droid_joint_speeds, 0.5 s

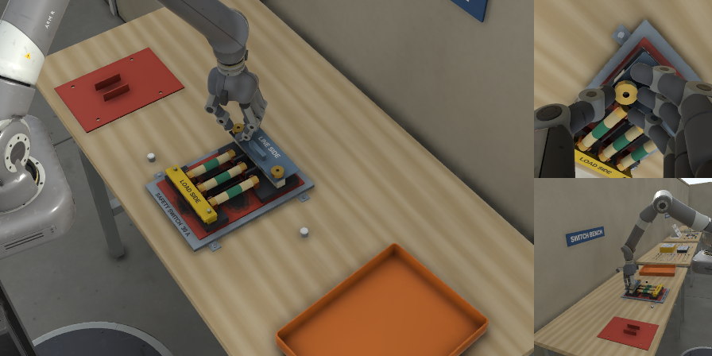R joints -43 50 -32 102 28 46 19, 579 173 953, 0 0 -100, 74 -67 0, 24, tips 0 -21 175, 30 17 176, 0 27 178, -30 17 176. Torso joints 909. Base. Camera 136 -1093 2293, 25 61 -75, 91 -42 -4

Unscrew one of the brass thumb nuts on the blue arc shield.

[0.38, -0.12, 0.49, 0.00, -0.56, -0.18, -1.59, 0.94, 0.000, 0.000, 0.000, 0.000, 0.000, 0.000, 0.000, 0.000, 0.000, 0.000, 0.000, 0.000, 0.000, 0.000, 0.000, 0.000]
